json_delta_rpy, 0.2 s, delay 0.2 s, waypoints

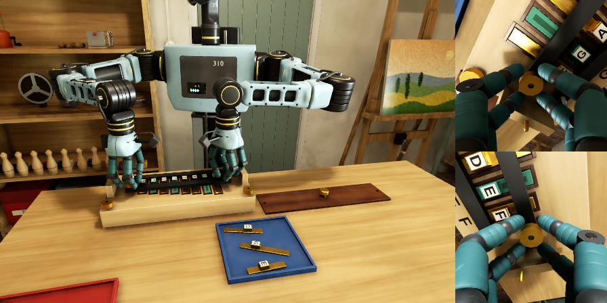R 492 -154 85, 0 0 -100, 100 0 0, 13, tips 18 -14 131, 19 15 131, -19 15 131, -19 -15 131. L 421 93 84, 0 0 -100, -63 -78 0, 14, tips 19 15 131, 19 -15 131, -19 -15 131, -19 14 131. Base. Camera 1091 152 442, -91 -8 -40, -9 100 1

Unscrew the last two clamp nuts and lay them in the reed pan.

{"right": {"position": {"x": 0.0, "y": -0.3, "z": -0.3}, "rotation": {"roll": 0.0, "pitch": 0.0, "yaw": -64.7}, "thumb": {"thumb_x": 0.1, "thumb_y": 0.0, "thumb_z": 0.4}, "index": {"index_x": 0.0, "index_y": -0.1, "index_z": 0.0}, "middle": {"middle_x": 0.0, "middle_y": 1.7, "middle_z": -0.5}, "ring": {"ring_x": 0.0, "ring_y": 0.3, "ring_z": -0.1}}, "left": {"position": {"x": -0.2, "y": -0.4, "z": -0.7}, "rotation": {"roll": 0.1, "pitch": -0.1, "yaw": -64.4}, "thumb": {"thumb_x": 0.3, "thumb_y": 0.2, "thumb_z": -0.1}, "index": {"index_x": 0.0, "index_y": -1.0, "index_z": 0.7}, "middle": {"middle_x": 0.0, "middle_y": -0.2, "middle_z": 0.1}, "ring": {"ring_x": 0.0, "ring_y": -0.1, "ring_z": 0.0}}, "base": {"forward": -0.1, "left": 0.3, "turn_left": 0.0}}
